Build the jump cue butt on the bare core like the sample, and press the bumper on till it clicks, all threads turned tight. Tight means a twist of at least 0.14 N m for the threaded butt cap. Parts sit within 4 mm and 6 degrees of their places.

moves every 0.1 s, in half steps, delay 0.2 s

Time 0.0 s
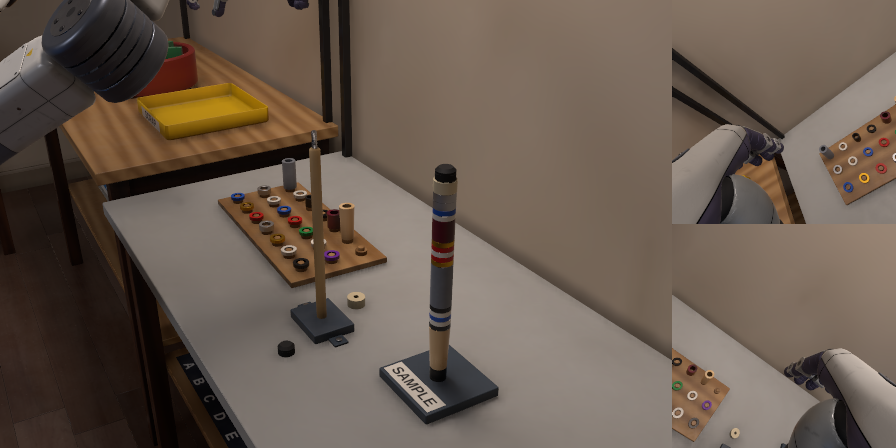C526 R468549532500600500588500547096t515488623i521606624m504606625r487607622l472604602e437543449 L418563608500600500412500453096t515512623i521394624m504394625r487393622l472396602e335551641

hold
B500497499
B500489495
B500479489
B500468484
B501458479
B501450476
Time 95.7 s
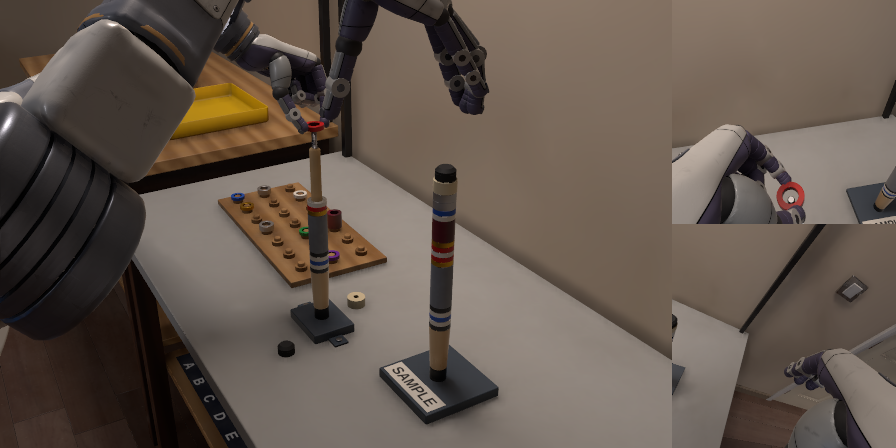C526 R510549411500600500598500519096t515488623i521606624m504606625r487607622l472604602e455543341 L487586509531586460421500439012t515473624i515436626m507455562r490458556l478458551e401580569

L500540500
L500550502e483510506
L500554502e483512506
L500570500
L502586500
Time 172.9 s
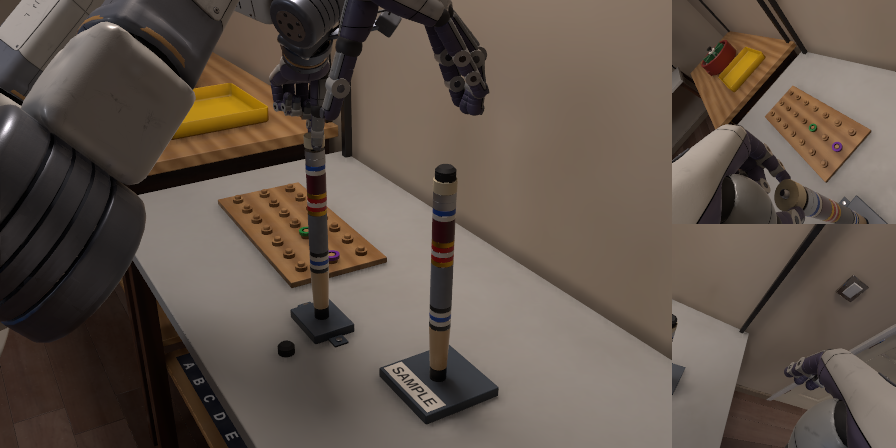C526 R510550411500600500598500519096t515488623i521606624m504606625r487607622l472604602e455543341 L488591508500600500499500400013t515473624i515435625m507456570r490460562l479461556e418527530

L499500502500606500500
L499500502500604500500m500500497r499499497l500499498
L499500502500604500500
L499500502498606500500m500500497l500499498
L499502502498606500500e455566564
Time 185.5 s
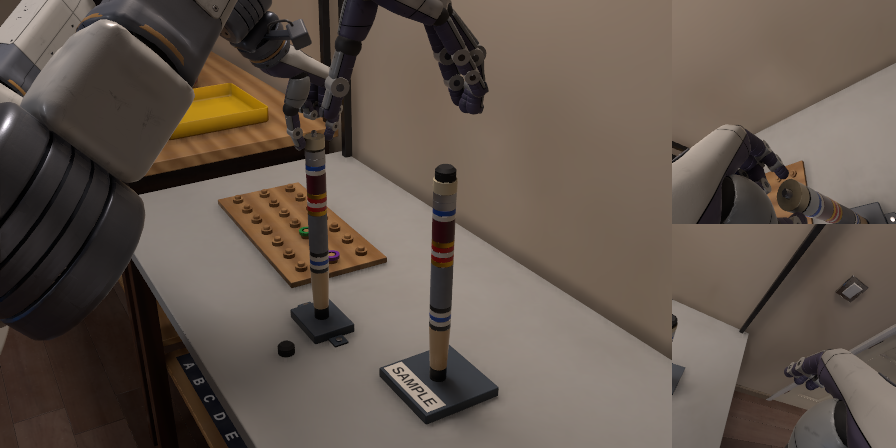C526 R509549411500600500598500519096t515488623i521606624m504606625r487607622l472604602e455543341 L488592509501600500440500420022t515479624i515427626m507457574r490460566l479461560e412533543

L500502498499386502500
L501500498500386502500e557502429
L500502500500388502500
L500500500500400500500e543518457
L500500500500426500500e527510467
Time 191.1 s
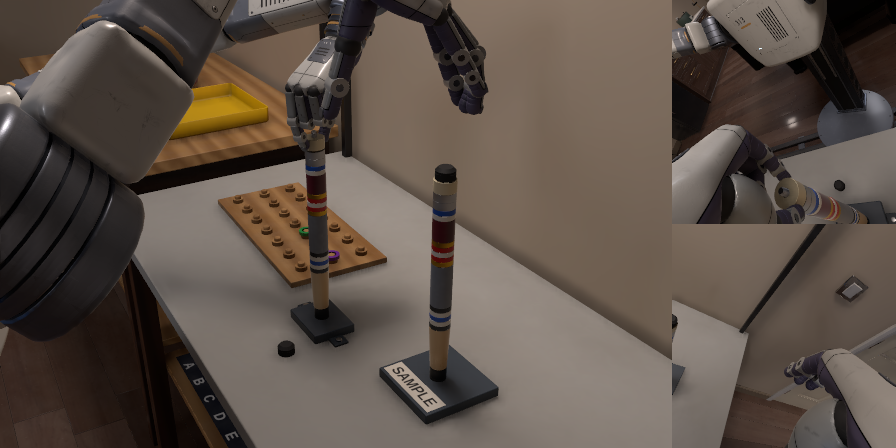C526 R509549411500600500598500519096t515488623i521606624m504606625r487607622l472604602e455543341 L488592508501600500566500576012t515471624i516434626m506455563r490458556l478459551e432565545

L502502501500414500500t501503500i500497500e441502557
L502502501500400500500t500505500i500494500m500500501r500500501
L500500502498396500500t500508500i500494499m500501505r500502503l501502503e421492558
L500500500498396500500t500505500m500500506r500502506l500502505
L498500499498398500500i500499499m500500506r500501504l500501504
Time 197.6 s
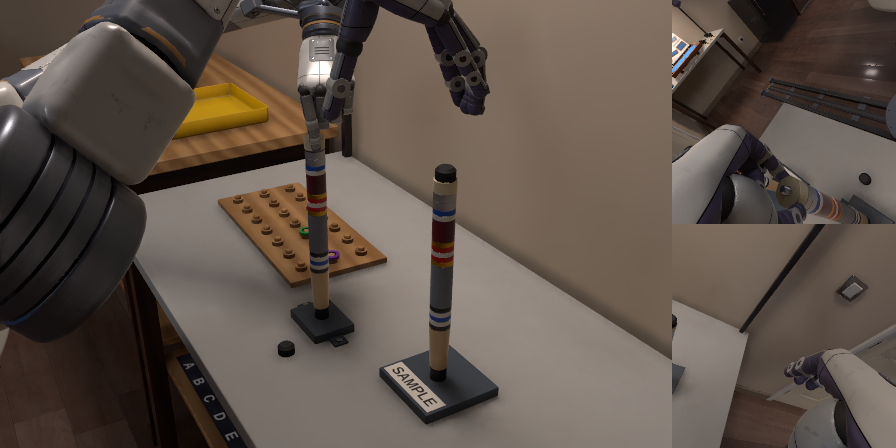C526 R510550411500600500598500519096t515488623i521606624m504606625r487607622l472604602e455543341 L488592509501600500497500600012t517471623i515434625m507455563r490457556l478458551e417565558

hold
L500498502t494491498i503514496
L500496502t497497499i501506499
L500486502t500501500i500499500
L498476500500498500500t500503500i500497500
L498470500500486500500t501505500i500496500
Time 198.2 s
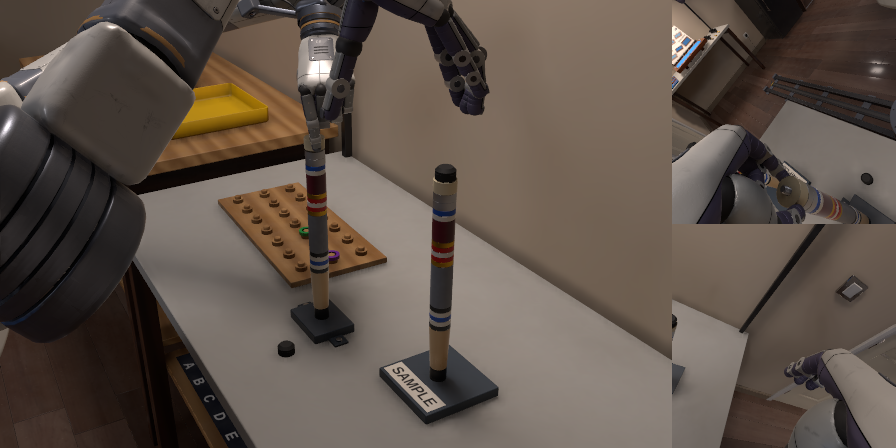C526 R510550411500600500598500519096t515488623i521606624m504606625r487607622l472604602e455543341 L488592509501600500496500600014t515472623i515432626m507455563r490457556l478458551e417564558

L498474500500476500500t500511500i500489499m500501505r500500503l500501501
L500476500500468500500t499509501i500491500m500502507r500502506l501503503
L500478498500466500500t499507501m500501508r500501504l501503505e476482510
L499480496500462500500m500500506r500502505l501501505e472482511
L499484494500462500500m500500504r500501504l500500504e474486510
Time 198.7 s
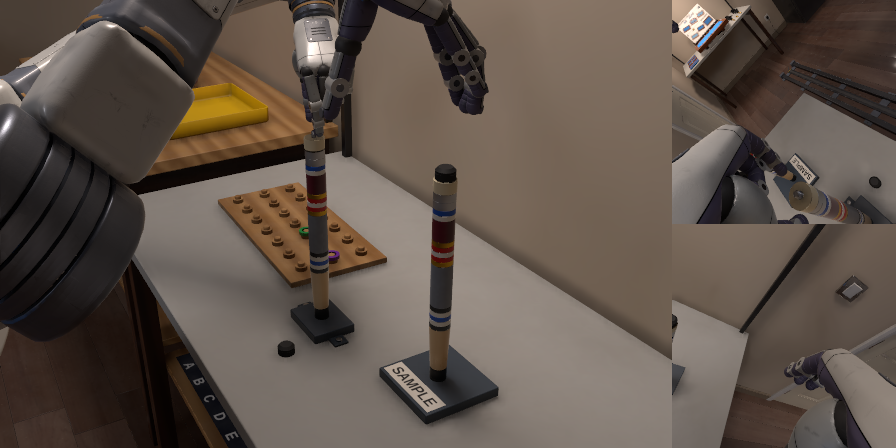C526 R510549411500600500598500519096t515488623i521606624m504606625r487607622l472604602e455543341 L488585509501600500475500597029t515483624i515422625m507457569r490458561l479461554e413561560

L496492491498464500500m500500503r500502503l500500503e474490510
L495496489498464500500r500501503
L494506485500464500500r500500502
L494510483500464500500l501500501
L493514479500464500500
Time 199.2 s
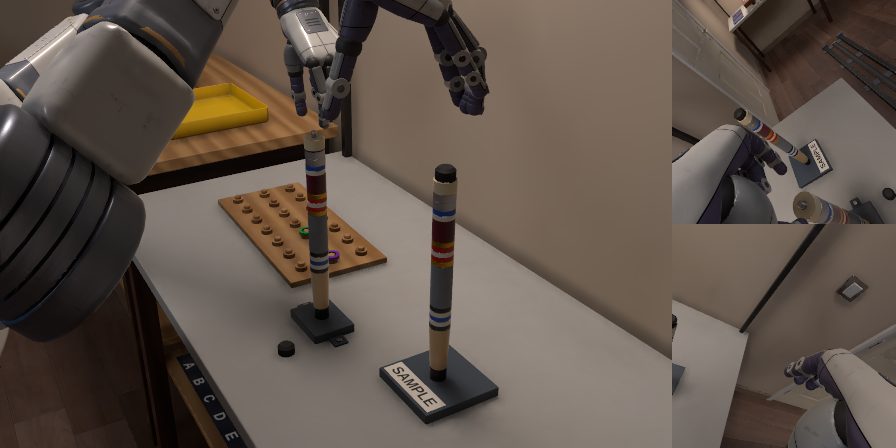C526 R510550411500600500598500519096t515488623i521606624m504606625r487607622l472604602e455543341 L487583506500600500444500583030t515484624i515422626m507457574r490460565l478461559e406558562

L491516480500462500500
L491516480500462500500
L493516479500464500500e484482500
L493516479500464500500
L493516479500462500500
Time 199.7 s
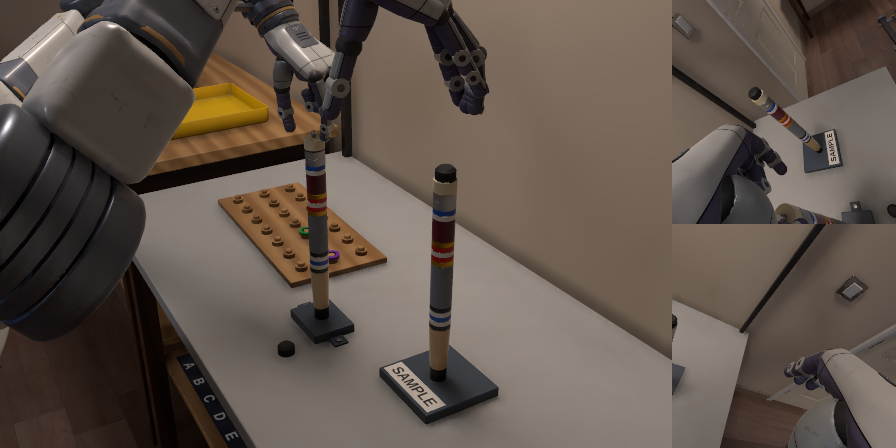C526 R510549411500600500598500519096t515488623i521606624m504606625r487607622l472604602e455543341 L485587501500600500420500560030t515484624i515422626m507457574r490460566l479461559e402556563

L493516479500464500500
L493516479500464500500
L491518480500464500500
L492516481500462500500
L493518481500462500500e508470482
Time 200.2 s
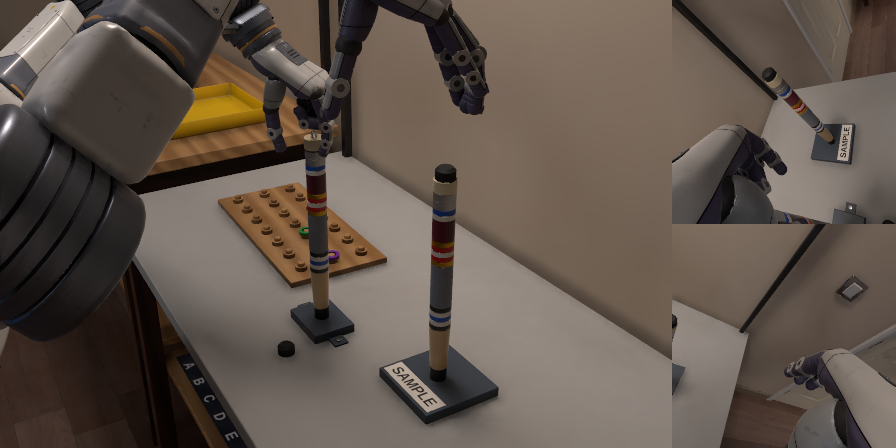C526 R510549411500600500598500519096t515488623i521606624m504606625r487607622l472604602e455543341 L483591495500600500405500530030t515484624i515422626m507457574r490460566l479461559e401551561

L493518481500464500500
L494518483500464500500
L494518485498462500500
L494518485498462500500
L494520485500462500500
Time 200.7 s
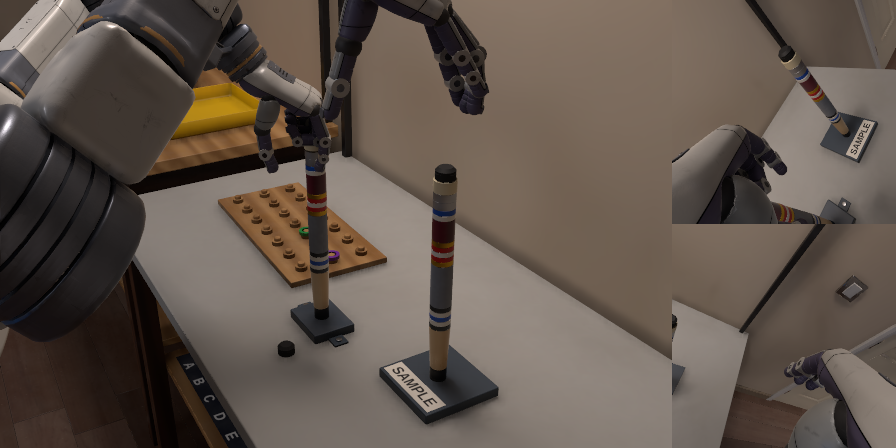C526 R510549411500600500598500519096t515488623i521606624m504606625r487607622l472604602e455543341 L481596491500600500400500497030t515484624i515422626m507457574r490460566l479461559e405544556

L492520485500464500500
L493520487500464500500e525474465
L495520489500464502500e526474463
L495524489500464502500e530480462
L490546486500474500500e534494469
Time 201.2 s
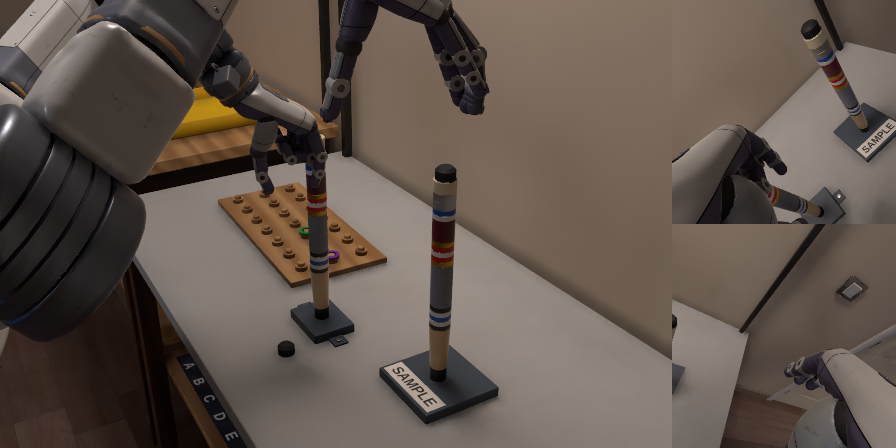C526 R510549411500600500598500519096t515488623i521606624m504606625r487607622l472604602e455543341 L480601487500600500406500465030t515484624i515422626m507457574r490460566l479461559e411538548

L486572485500484500500e536508479
L486594493e538526489
L489606505e536540498
L491612512e536546504
L491610514e536552504
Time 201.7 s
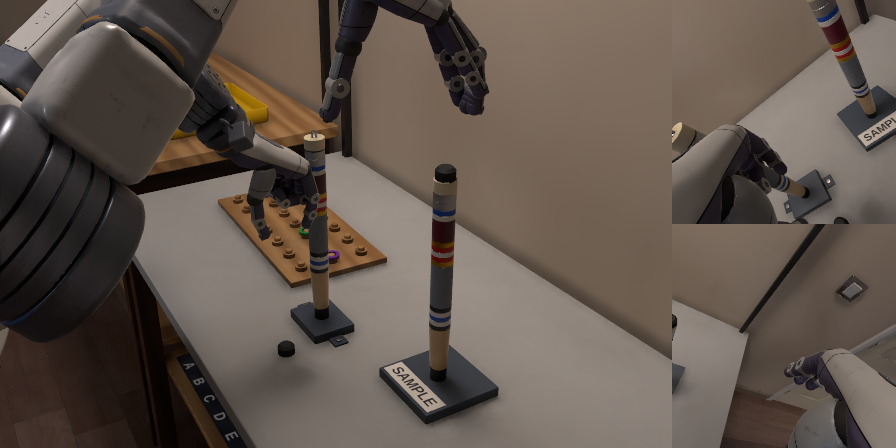C526 R510550411500600500598500519096t515488623i521606624m504606625r487607622l472604602e455543341 L477621485500600500412500452030t515484624i515422626m507457574r490460566l479461559e420542543

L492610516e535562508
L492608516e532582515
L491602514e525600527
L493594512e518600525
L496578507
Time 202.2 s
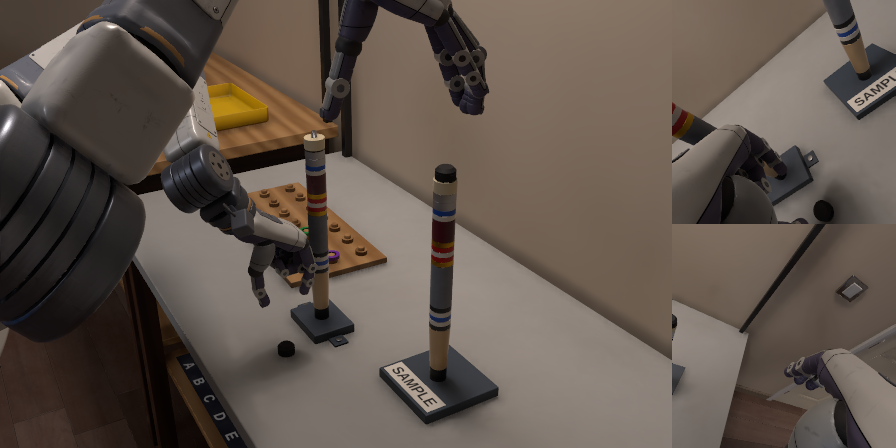C526 R510549411500600500598500519096t515488623i521606624m504606625r487607622l472604602e455543341 L475649489499600500412499452030t515484624i515422626m507457574r490460566l479461559e429561547

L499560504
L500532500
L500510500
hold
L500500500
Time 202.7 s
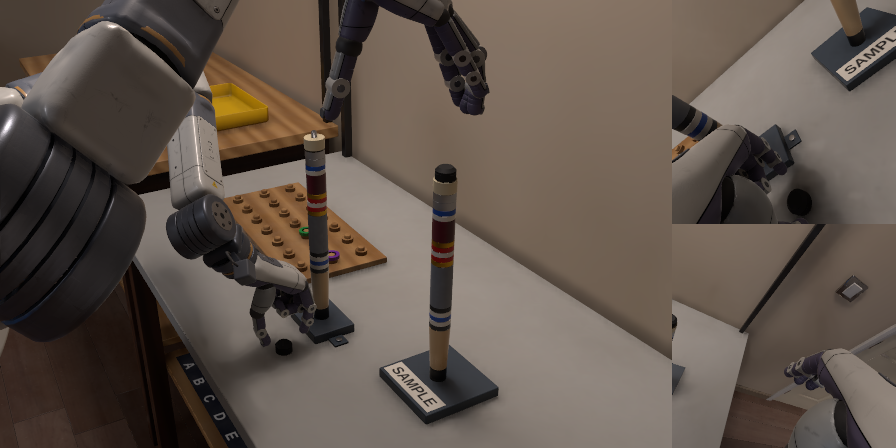C526 R510550411500600500598500519096t515488623i521606624m504606625r487607622l472604602e455543341 L474662490500600500412500452030t515484624i515422626m507457574r490460566l479461559e432572548

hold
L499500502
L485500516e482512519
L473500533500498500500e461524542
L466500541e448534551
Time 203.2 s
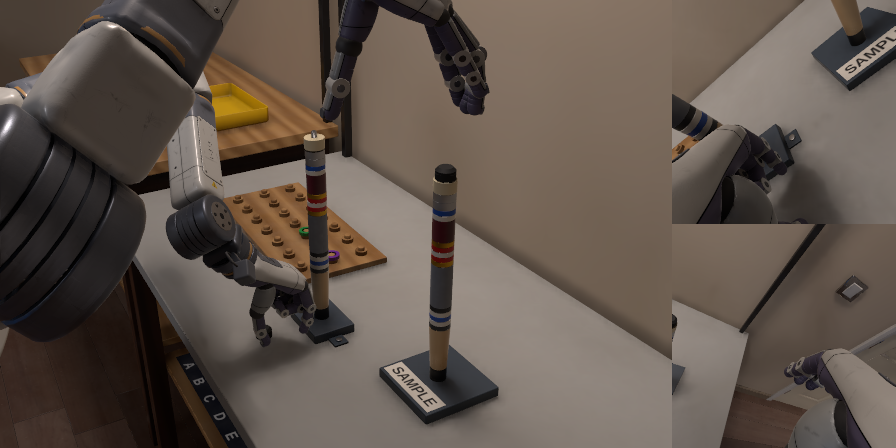C526 R510550411500600500598500519096t515488623i521606624m504606625r487607622l472604602e455543341 L473662492500600500412500452030t515484624i515422626m507457574r490460566l479461559e430573549

L470500538e449528547
L481500523e466520529
Le488508509
L500500500
hold
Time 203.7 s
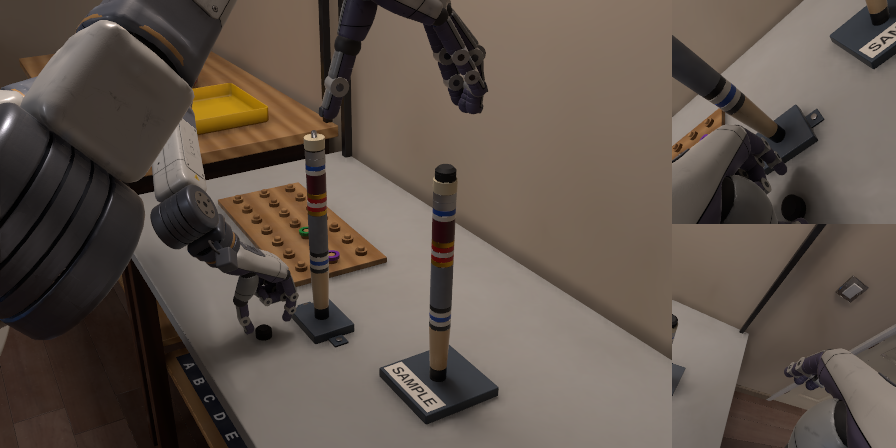C526 R509550411500600500598500519096t515488623i521606624m504606625r487607622l472604602e455543341 L467662499500600500413500452030t515484624i515422626m507457574r490460566l479461559e420579559

hold
L493520512t500488500i500513500
L488538519
L490532517t500488500i501513500
Lt500489500i501512500
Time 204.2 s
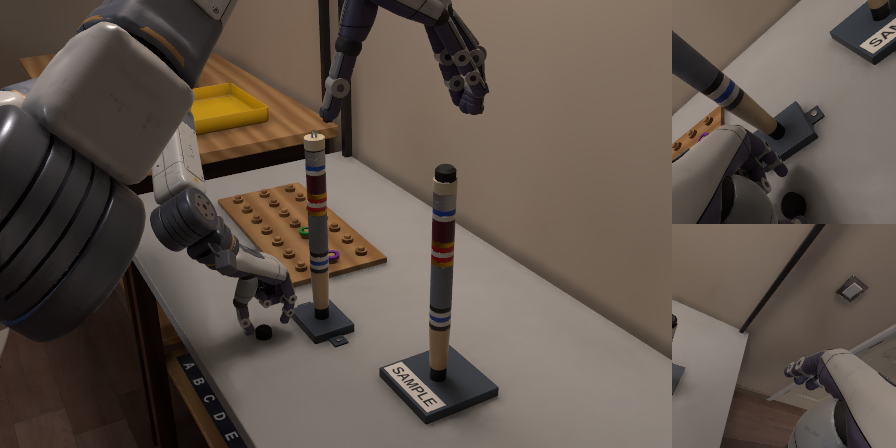C526 R510549411500600500598500519096t515488623i521606624m504606625r487607622l472604602e455543341 L466666501500600500413500451018t515476625i515431626m507457574r490460566l479461559e419581560

Lt500493500i501507500
Lt501496498i501507497
Lt501490496i502513495m500500497r500500497l500500498
L500496500t502483494i503518493
L500472502i502515495m500500497r500500497l501500497e493480504
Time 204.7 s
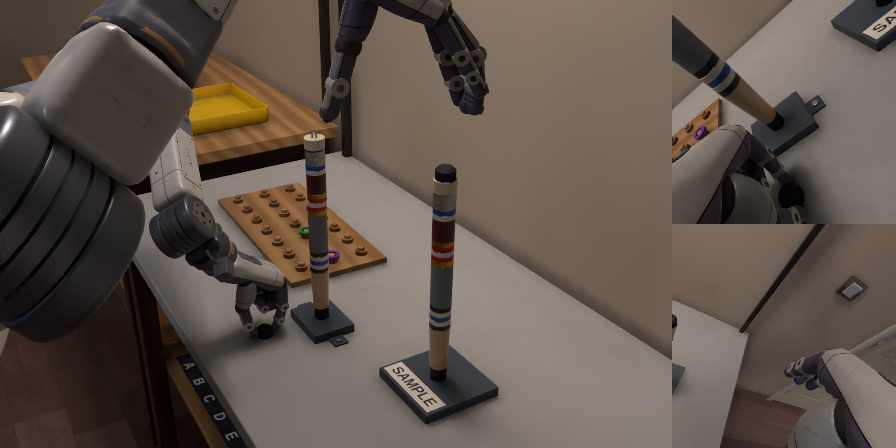C526 R510549411500600500598500519096t515488623i521606624m504606625r487607622l472604602e455543341 L465667502500600500413500452011t515473625i516437625m507457574r490460566l479461559e418582560

L501444504t501482495i502516495m500500497r500500497l501500497e483464508
L504420516m500500497r500500497e465454516
L508406527t502482495m500500497r500500497l500500498e450450522
L510400533m500500497r500500497l500500498e443454522
L512398534e443460520
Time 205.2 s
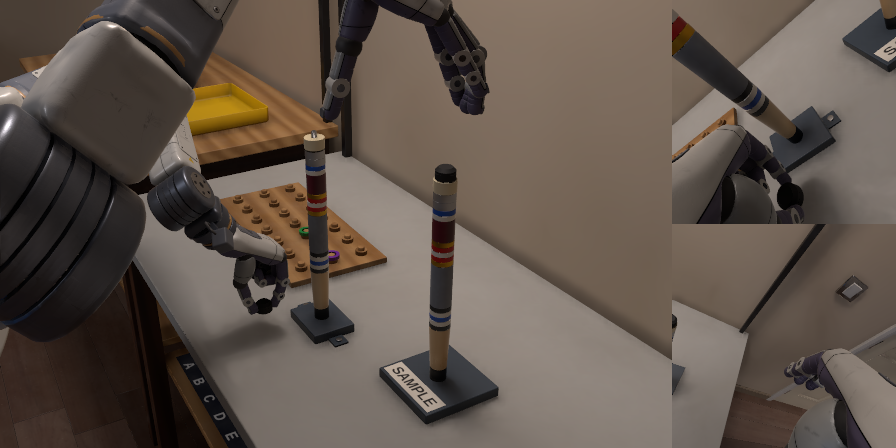C526 R510550411500600500598500519096t515488623i521606624m504606625r487607622l472604602e455543341 L466652505500600500413500451010t515472624i515437625m507456569r490460561l479461555e411573563

L511398538m500500497r500499497l500499498e441464518
L511400537e446472515
L513398536m500500497l500499498e451470510
L514398534
L515398529m500499498r499499499l500499499
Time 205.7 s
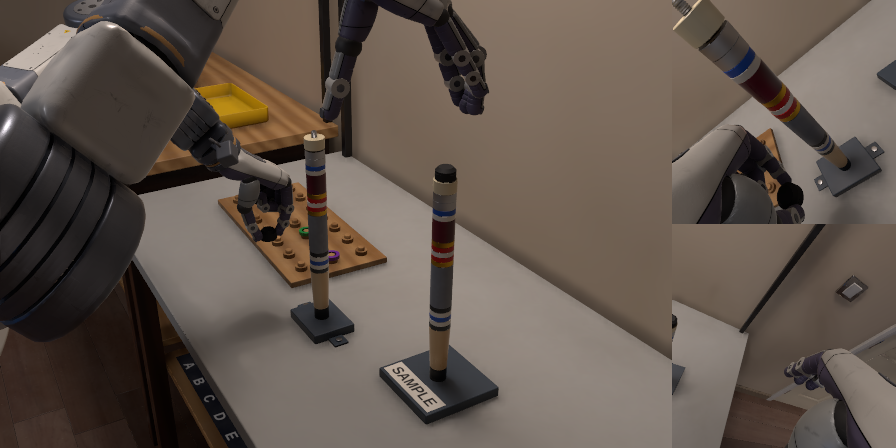C526 R510550411500600500598500519096t515488623i521606624m504606625r487607622l472604602e455543341 L469625514500600500413500452010t515472624i515437625m507456565r490459557l479460552e397564568

L517398519
L522396507
L528394496r500498499e513452478
L533398484e524446472
L537404475e533446466
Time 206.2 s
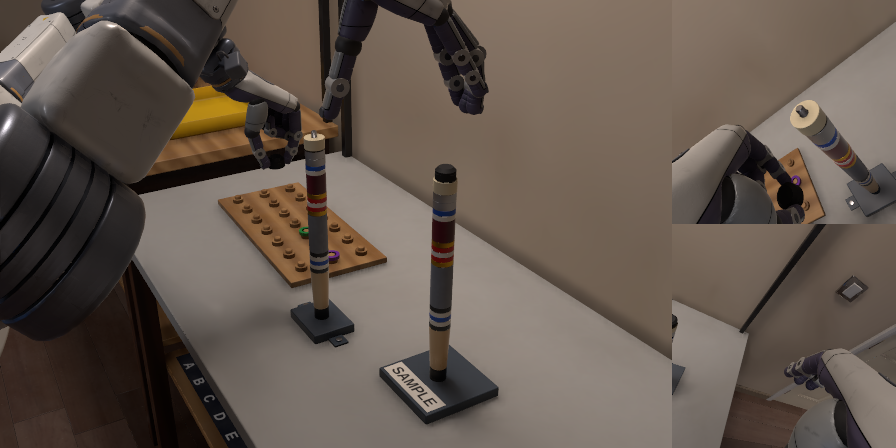C526 R510549412500600500598500519096t515488623i521606624m504606625r487607622l472604602e455543341 L474598518500600500412500452011t515472624i515437625m507455563r490458556l478459551e394556566

L548426466e544452459
L552454461
L546492467
L530520479
L515520492
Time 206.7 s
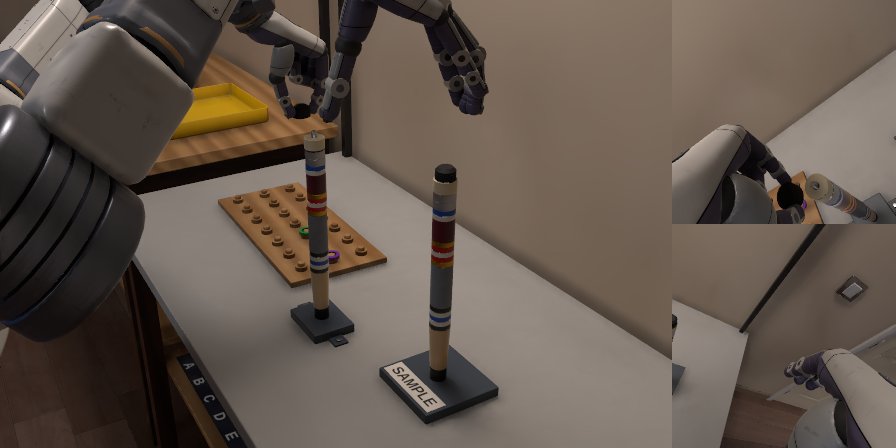C526 R510550411500600500598500519096t515488623i521606624m504606625r487607622l472604602e455543341 L486582510499600500412499452011t515472624i515437625m507455563r490457556l478459551e405545556

L504508499
L500502500500500498500
hold
hold
L500506500
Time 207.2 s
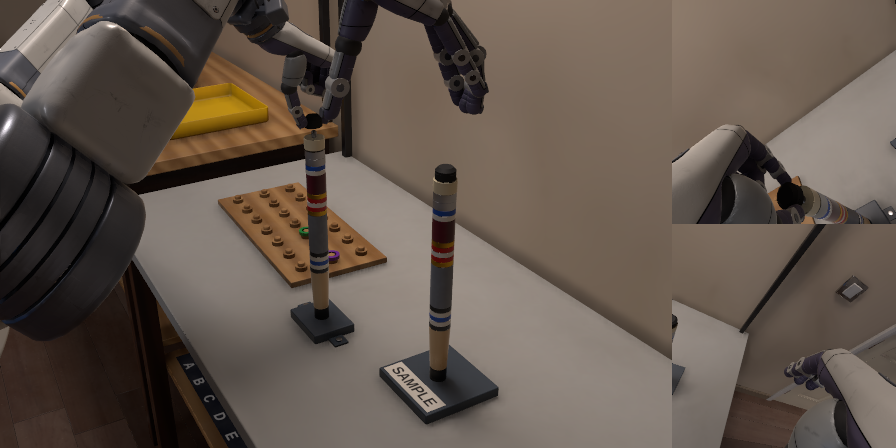C526 R509549411500600500598500519096t515488623i521606624m504606625r487607622l472604602e455543341 L488585508500600500413500452011t515472624i515437625m507455563r490457556l478459551e407546556

L501512498
L501514498
L500514498
L500516500
L500514502
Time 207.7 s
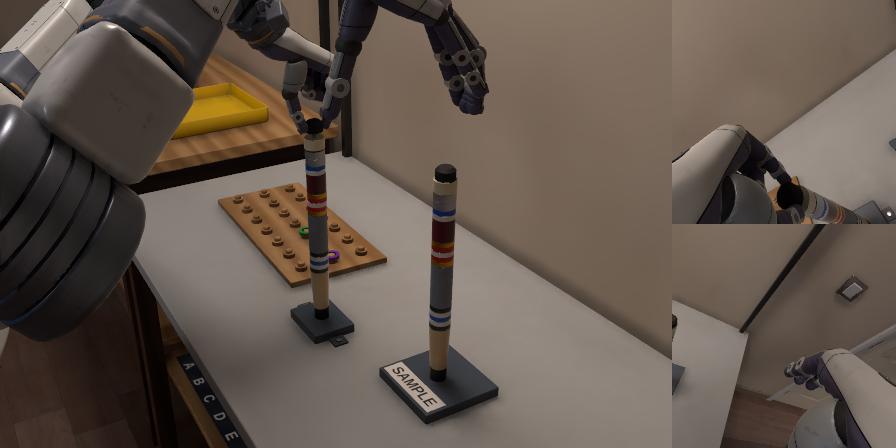C526 R510549411500600500598500519096t515488623i521606624m504606625r487607622l472604602e455543341 L488587508500600500413500452011t515472624i515437625m507455563r490457556l478459551e407546556

L500510502
hold
hold
hold
L502500501500500500500
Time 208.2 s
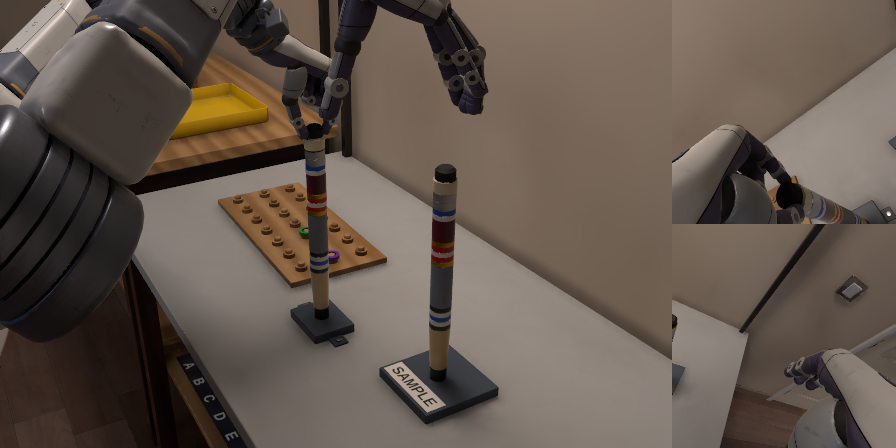C526 R509549411500600500598500519096t515488623i521606624m504606625r487607622l472604602e455543341 L488588508501600500413500452010t515471624i515437625m507455563r490457556l478459551e407547556

hold
hold
L500502500
L500500500
hold
hold
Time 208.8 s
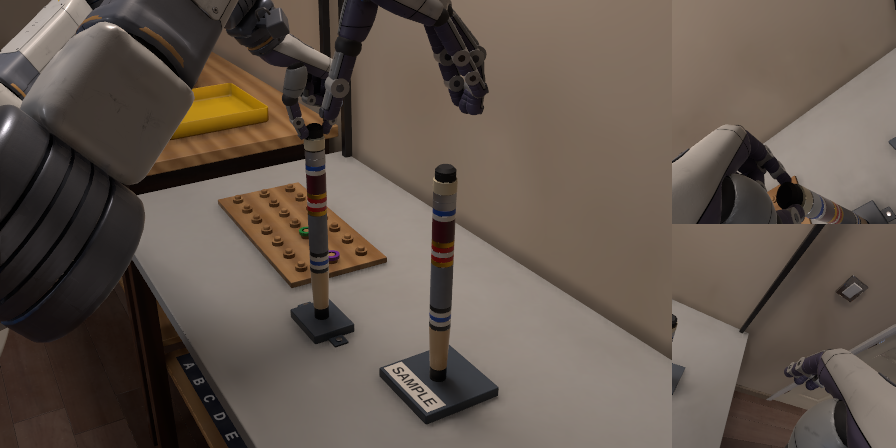C526 R510549411500600500598500519096t515488623i521606624m504606625r487607622l472604602e455543341 L488588508501600500413500452010t515471624i515437625m507455563r490457556l478459551e407547556

hold
L502502501t502488497i502512497
L500504502t500496499i500503499
L500506500t500501500i500499500
L500506500t500503500i500497500
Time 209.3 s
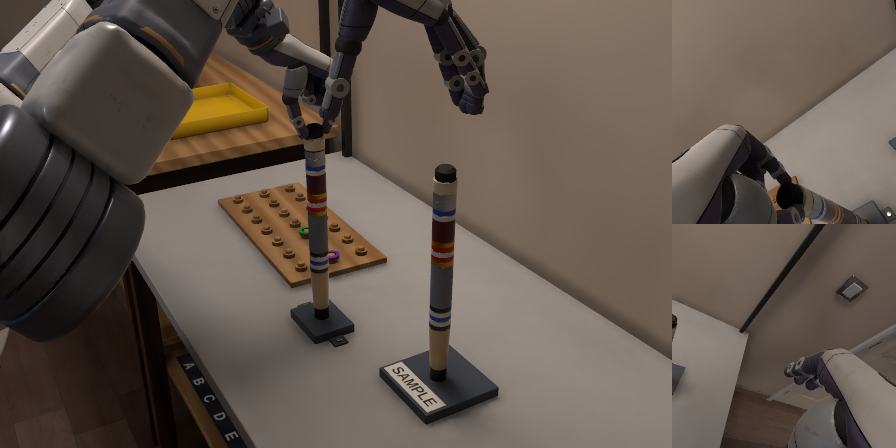C526 R509549411500600500598500519096t515488623i521606624m504606625r487607622l472604602e455543341 L488588508501600500413501452011t516472624i515437626m507455563r490457556l478459551e407547556

L500506500500500502500t500505500i500494500m500500501
Lt500511500i500488500m500500502r500500503l501502503
Lt500507500i500491500m499501506r500502506l500502505
Lm499500506r500504505l500501504
Lm499500506r500502505l500500502
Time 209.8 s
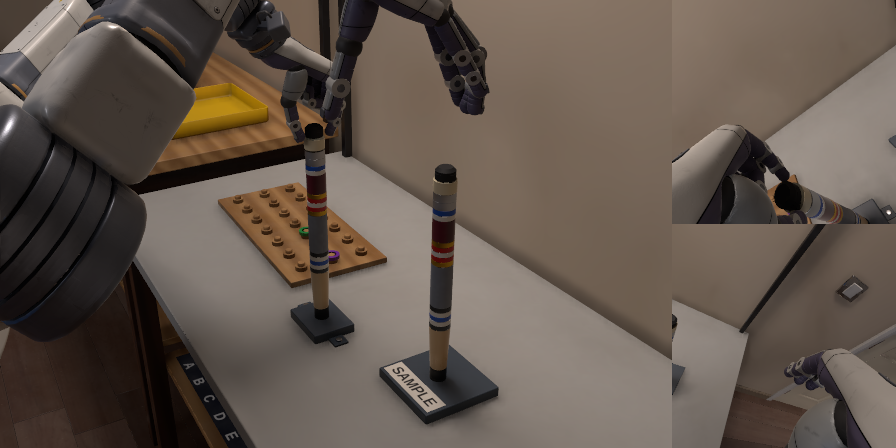C526 R510549411500600500598500519096t515488623i521606624m504606625r487607622l472604602e455543341 L488589508500600500413500452026t515481624i515426626m507456565r490457559l479460554e408547556

Lm500500506r500499503l501500502
Lr500499503
Lr500500502l500500502
L500498500l500500502
L500496500m500500501r500501501
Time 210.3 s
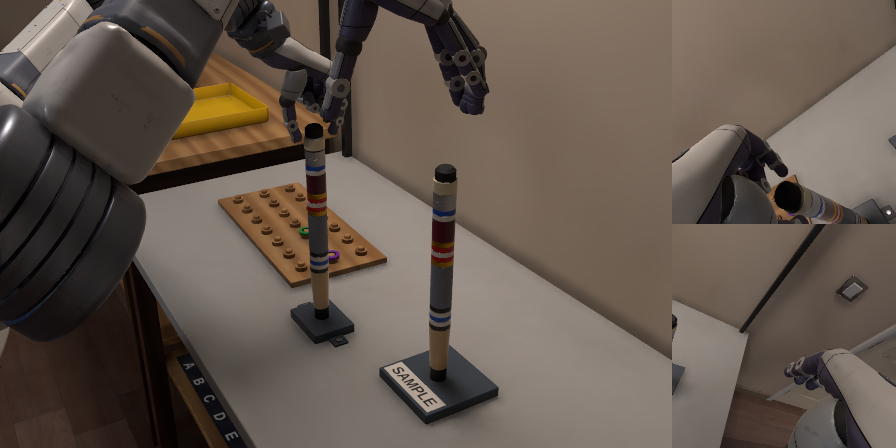C526 R510549411500600500598500519096t515488623i521606624m504606625r487607622l472604602e455543341 L488589508500600500413500452026t515482624i515424626m506456574r490459564l479461557e408547556

L500494500r500501501
L500488500r500500501l500500501
L500480502
L505474503
L510474506
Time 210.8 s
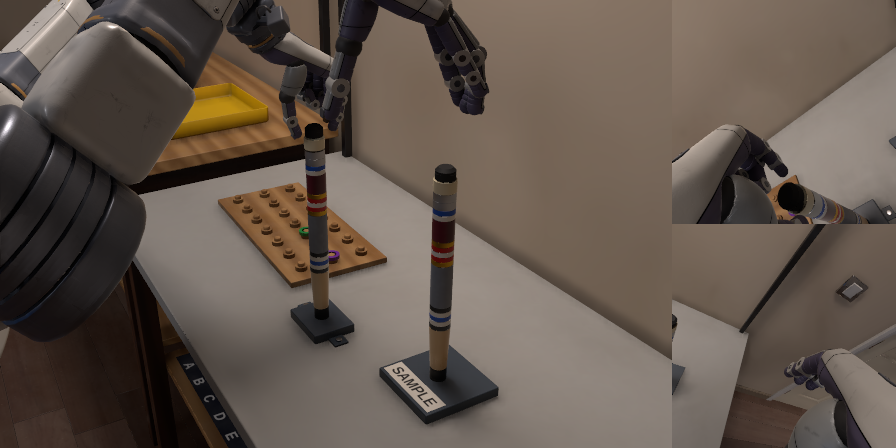C526 R510549411500600500598500519096t515488623i521606624m504606625r487607622l472604602e455543341 L488586508500600500413500451026t515482624i515424626m506456574r490460566l478461559e408547556

L515478511
L520484516
L523494517
L520502516
L515508511
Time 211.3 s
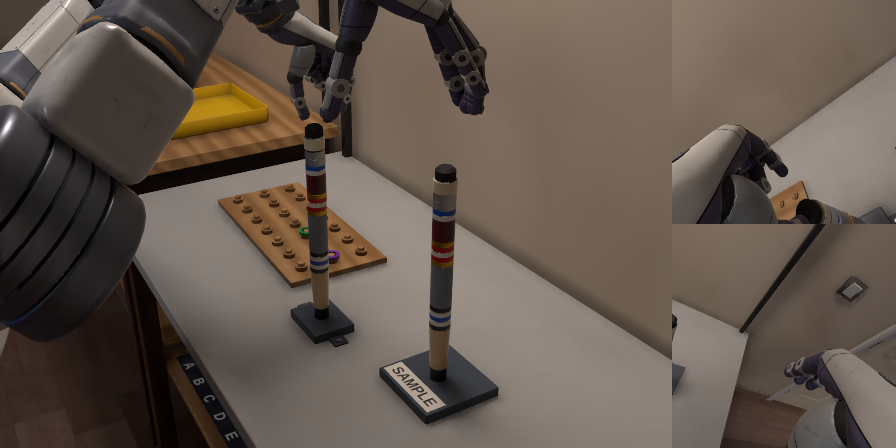C526 R510549411500600500598500519096t515488623i521606624m504606625r487607622l472604602e455543341 L492581511500600500413500451026t515482624i515424626m506456574r490460566l478461559e409546555

L510512506
L503516503
L500518502
L500520500e499502502
L500526500e499502502
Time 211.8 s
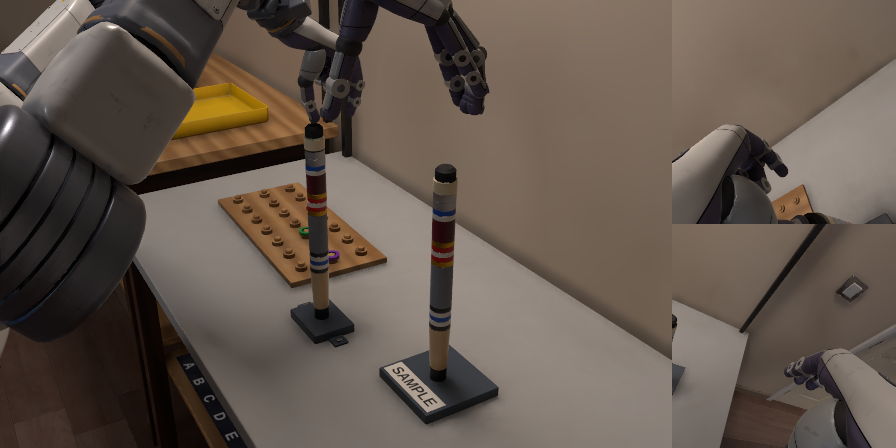C526 R509549411500600500598500519096t515488623i521606624m504606625r487607622l472604602e455543341 L494584513500600500412500452026t515482624i515424626m506456574r490460566l478461559e409548555

L500532500
L503538503t500501501
L503540503t500502501
L503544505
L505546505t501504502
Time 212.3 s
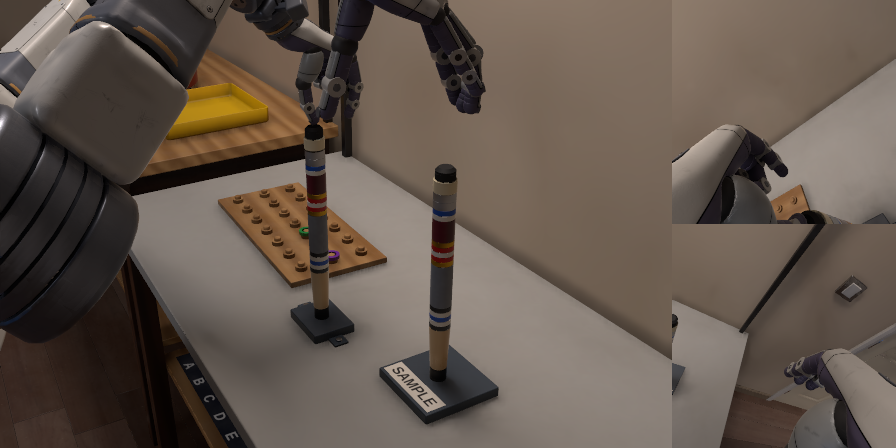C526 R509549411500600500598500519096t515488623i521606624m504606625r487607622l472604602e455543341 L494585512501600499412500452024t514479623i515424626m506456574r490460566l478461559e409547556

L505548505
Lt501505502
L506550507t502506502
hold
Lt502507503
Lt503508503
L505534505
L505510505t503509502
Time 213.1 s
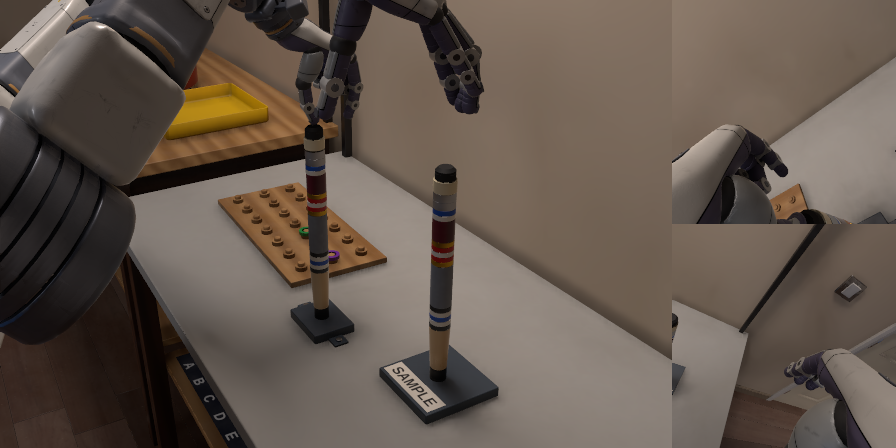C526 R508549411500600500598500519096t515488623i521606624m504606625r487607622l472604602e455543341 L494584512500600498412499452023t514479624i515424626m506456574r490460566l478461559e409548556

L503474505
L495434505t502508501e489472488
L472422521t499499499
L445450546t498495498
L430480568
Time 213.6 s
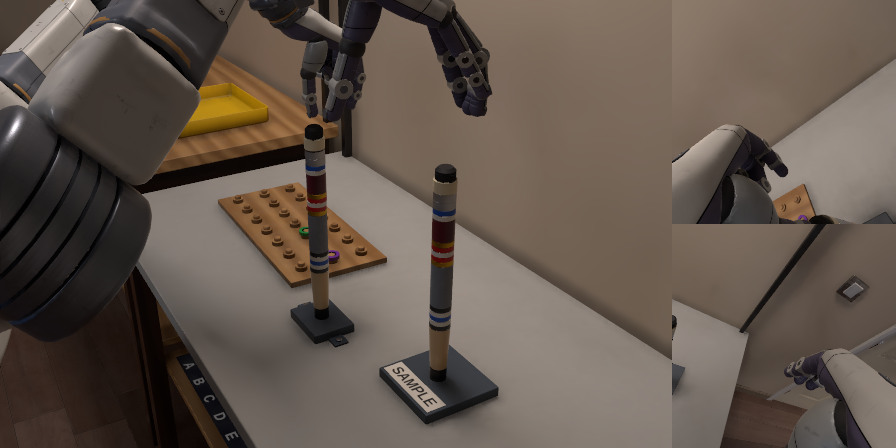C526 R510550412500600500598500519096t515488623i521606624m504606625r487607622l472604602e455543342 L494576514499600500412499452032t517487626i515424626m506456574r490460566l478461559e407544554

L425494575t499497499
L425496573e422534545
L426494569e423536539
L425492567
L426496569
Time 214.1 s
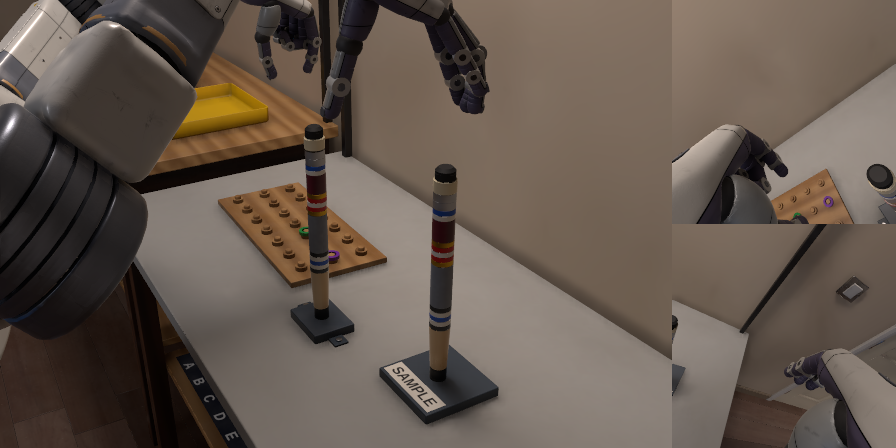C526 R510549412500600500598500519096t515488623i521606624m504606625r487607622l472604602e455543341 L475571531500600500413500451027t515482624i515424626m506456574r490460566l478461559e387552566

L437498562
L448498551
L468498530
L486498511
hold
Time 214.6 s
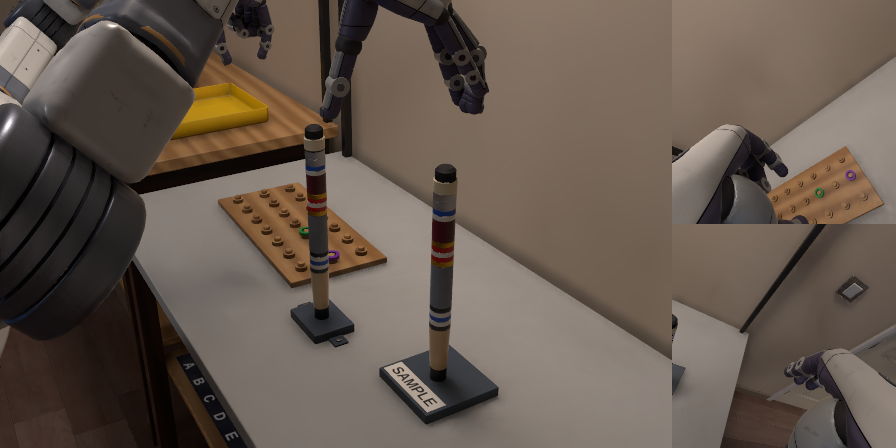C526 R509549412500600500598500519096t515488623i521606624m504606625r487607622l472604602e455543341 L459570547500600500412500452027t515482624i515424626m506456574r490460566l478461559e374563572

hold
hold
hold
hold
hold
